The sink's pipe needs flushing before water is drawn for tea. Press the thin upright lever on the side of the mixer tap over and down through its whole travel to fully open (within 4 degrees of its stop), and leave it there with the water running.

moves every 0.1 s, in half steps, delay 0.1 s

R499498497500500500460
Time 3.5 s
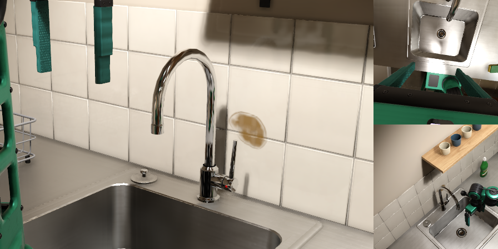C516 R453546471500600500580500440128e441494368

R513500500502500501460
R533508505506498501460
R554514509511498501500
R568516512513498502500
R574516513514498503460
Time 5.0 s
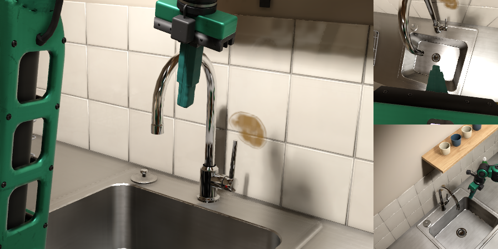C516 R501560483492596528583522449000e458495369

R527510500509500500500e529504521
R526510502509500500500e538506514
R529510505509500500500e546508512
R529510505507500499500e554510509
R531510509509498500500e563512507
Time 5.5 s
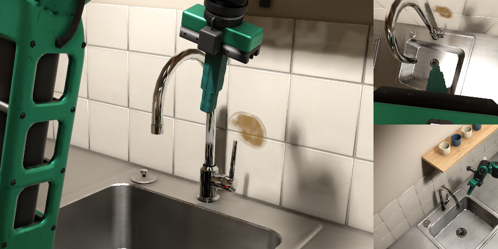C516 R512563487491593535583527450000e463495372

R549516522513498500500e587520510
R573528541518498500500e610530522
R582536559520498501500e625538536
R578542573521498504500e628546548
R563544583521496504500
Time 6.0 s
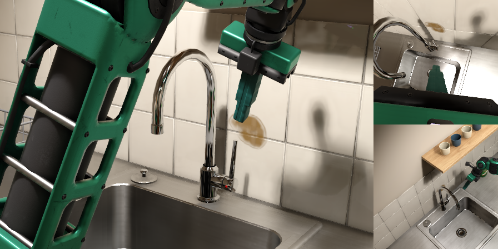C516 R529570498489588546583534456000e481500372

R548542591521496502500
R529536595521498502500
R512530589519500503500
R496520570515500501500
R490514551512500499500
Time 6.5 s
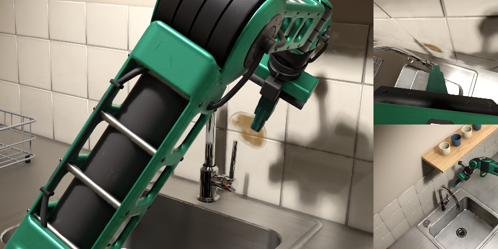C516 R538581522484579559583543465000e504511383

R491504527509500500500
R496498509
R498494499
hold
hold
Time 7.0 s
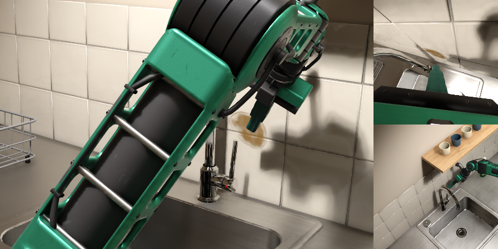C516 R537582527484576562583544467000e508513386

hold
R498494495
R496492494
R496492494
hold
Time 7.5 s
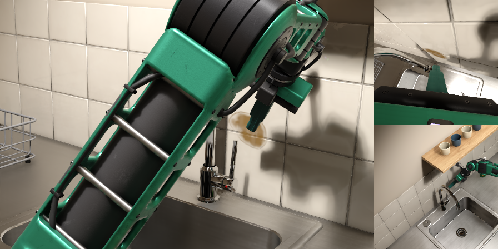C516 R537582527484576563583544467000e508513385

hold
R496506509
R491518522
R487532534
R487542538
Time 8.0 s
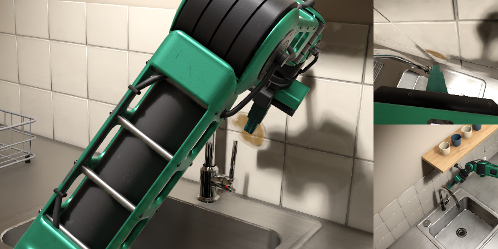C516 R536585530484576563583544467000e508514387

R487550538e529534566
R484544532
R484534519
R482524504
R479508485504500496500
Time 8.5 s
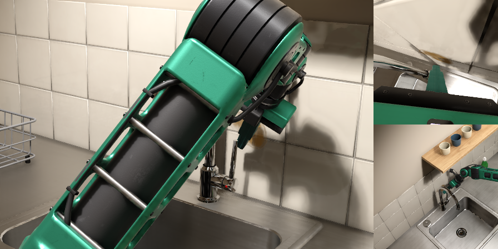C516 R532596539484576562583544467000e512518396

R471502470510500494500
R462504459513498491500
R463508457514498489500
R463514457515500487500
R469518460515500487500
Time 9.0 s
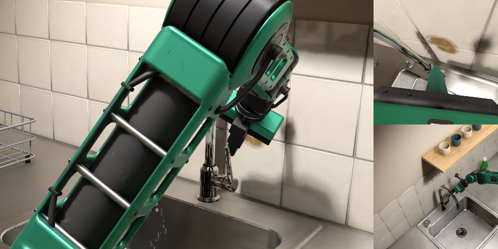C516 R526598531489571570586541471000e507513386

R474518467511500492500e500500496
R479516474506500496500
R487508485
R490504488498498499500
hold
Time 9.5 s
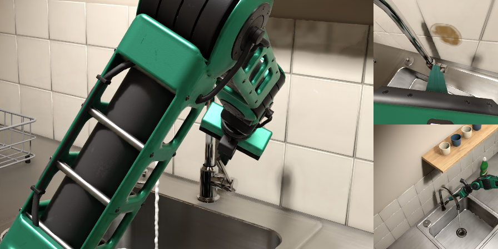C516 R522601526494565575588539474000e501508380

hold
R496488485
R504468479
R513440466
R521422459500500500540
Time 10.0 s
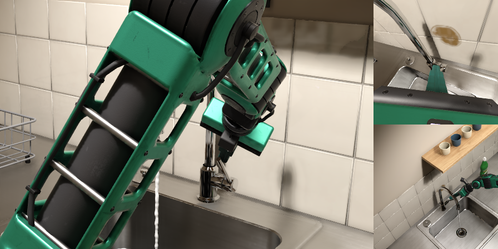C516 R523597524493567574589538474000e499507379

R520418447500500500540e480490477
R516420441500500500540e476488477
R513422439502498501540e478492478
R513424435502498501540
R509436442502500501540
